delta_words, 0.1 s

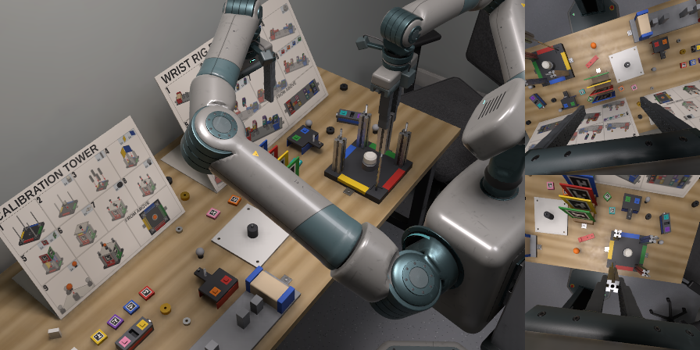R 278 1006 1167, 0 100 0, 62 0 78, 25. L -60 964 1167, 0 100 0, -73 0 -68, 128. Base. Camera 1275, -2 71 70, 100 3 0

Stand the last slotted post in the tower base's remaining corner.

R down 6 close 25 L right 0 tipaway 0 B500500500
